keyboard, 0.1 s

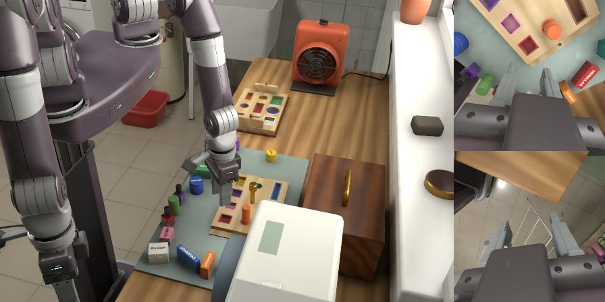R -268 660 486, 0 100 0, 30 0 -95, 60. L -5 753 831, 1 100 0, 42 0 -91, 37. Base. Camera 1722, 1 60 80, 100 -1 0

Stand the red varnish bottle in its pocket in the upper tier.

L> a22 q4
